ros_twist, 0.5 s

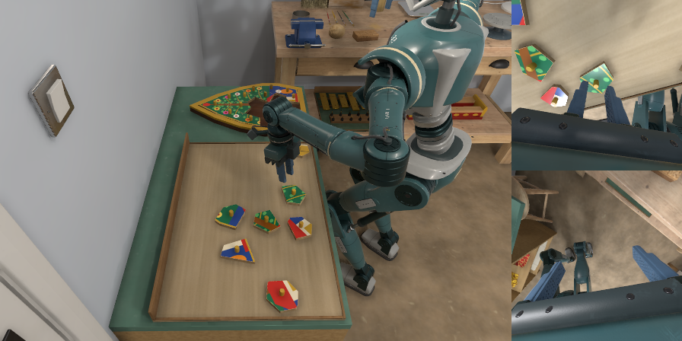R 356 -323 290, 0 0 -100, 0 -100 0, 110. L 159 473 88, -19 -3 -98, 13 -99 1, 28. Base. Camera -256 1040 801, 49 -51 -71, -73 -69 0

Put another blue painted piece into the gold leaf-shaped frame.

right_twist: {linear: {x: 0.000, y: 0.000, z: 0.000}, angular: {x: 0.00, y: 0.00, z: 0.00}}
right_gripper: {position: 0.110}
left_twist: {linear: {x: -0.215, y: 0.121, z: -0.003}, angular: {x: -0.01, y: 0.13, z: -0.02}}
left_gripper: {position: 0.028}
cmd_vel: {linear: {x: 0.000, y: 0.000}, angular: {z: 0.000}}
